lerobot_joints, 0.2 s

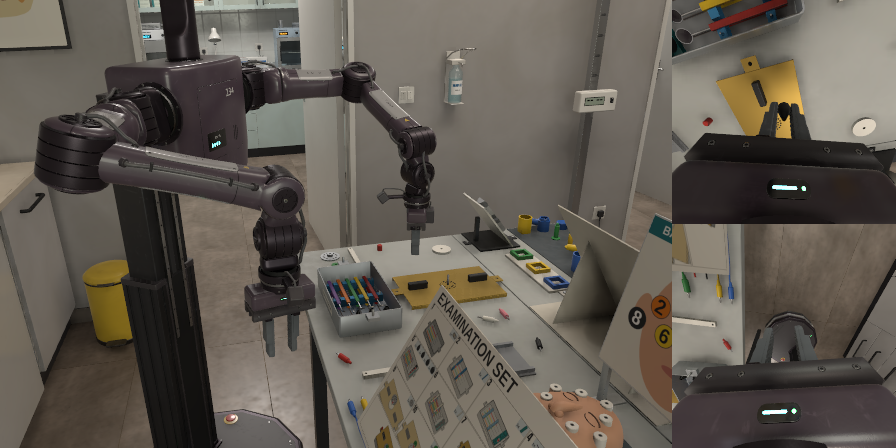R joints 101 65 -117 109 -75 -1 -5, 420 -326 158, -4 -2 -100, -68 -74 4, 30. L joints 91 41 -115 84 -65 3 -33, 524 251 105, 0 0 -100, -23 97 0, 17. Torso joints 862. Base. Camera 806 -1031 709, -34 86 -38, 93 36 -3
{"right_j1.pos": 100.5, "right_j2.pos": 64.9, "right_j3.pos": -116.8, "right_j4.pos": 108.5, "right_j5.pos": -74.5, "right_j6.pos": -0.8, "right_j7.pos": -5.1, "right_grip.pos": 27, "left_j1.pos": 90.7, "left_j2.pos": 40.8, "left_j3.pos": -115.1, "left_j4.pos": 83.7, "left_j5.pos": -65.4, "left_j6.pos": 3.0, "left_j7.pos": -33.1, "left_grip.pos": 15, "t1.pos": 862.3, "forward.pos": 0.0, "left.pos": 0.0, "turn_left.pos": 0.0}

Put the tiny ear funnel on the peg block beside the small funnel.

{"right_j1.pos": 100.6, "right_j2.pos": 65.2, "right_j3.pos": -116.1, "right_j4.pos": 108.7, "right_j5.pos": -75.2, "right_j6.pos": -0.7, "right_j7.pos": -5.1, "right_grip.pos": 27, "left_j1.pos": 90.0, "left_j2.pos": 36.7, "left_j3.pos": -113.1, "left_j4.pos": 88.5, "left_j5.pos": -67.1, "left_j6.pos": 0.9, "left_j7.pos": -20.6, "left_grip.pos": 0, "t1.pos": 857.8, "forward.pos": 0.1, "left.pos": 0.2, "turn_left.pos": 0.0}
